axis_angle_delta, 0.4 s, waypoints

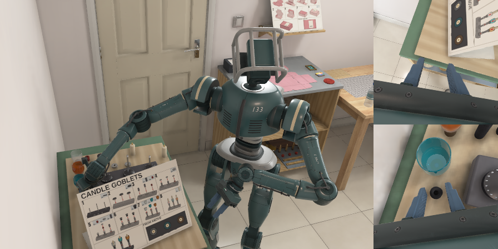R 531 -566 904, -12 -49 -86, -97 24 0, 38. L 438 25 986, 46 -40 -79, -65 -76 1, 45. Base. Camera 1437 385 2115, -74 -37 -56, -46 89 3

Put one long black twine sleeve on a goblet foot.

right position: 0.0 0.0 -0.6; rotation: -0.32 -0.93 0.18 0.1
left position: 0.0 0.0 0.0
base: 0.0 0.0 0.0
